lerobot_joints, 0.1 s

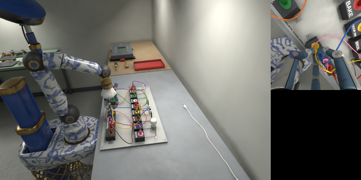R joints -16 -16 1 135 0 61 78, 292 72 92, 1 0 -100, 48 -87 1, 12, tips 0 -13 146, 14 8 146, -12 7 147. Torso joints 432. Base. Camera 413 -753 702, 4 85 -52, 99 -9 -7
{"j1.pos": -15.8, "j2.pos": -16.5, "j3.pos": 1.3, "j4.pos": 134.9, "j5.pos": 0.2, "j6.pos": 61.4, "j7.pos": 78.0, "grip.pos": 9, "thumb_x.pos": 0.0, "thumb_y.pos": -12.8, "thumb_z.pos": 146.5, "index_x.pos": 13.6, "index_y.pos": 7.5, "index_z.pos": 146.2, "middle_x.pos": -12.1, "middle_y.pos": 6.9, "middle_z.pos": 146.8, "t1.pos": 431.9, "forward.pos": 0.0, "left.pos": 0.0, "turn_left.pos": 0.0}

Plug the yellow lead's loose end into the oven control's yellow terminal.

{"j1.pos": -15.8, "j2.pos": -16.3, "j3.pos": 1.4, "j4.pos": 135.4, "j5.pos": 0.2, "j6.pos": 60.7, "j7.pos": 78.0, "grip.pos": 2, "thumb_x.pos": 0.0, "thumb_y.pos": -7.8, "thumb_z.pos": 146.5, "index_x.pos": 10.8, "index_y.pos": 6.2, "index_z.pos": 146.1, "middle_x.pos": -7.1, "middle_y.pos": 3.9, "middle_z.pos": 146.8, "t1.pos": 431.9, "forward.pos": 0.0, "left.pos": 0.0, "turn_left.pos": 0.0}
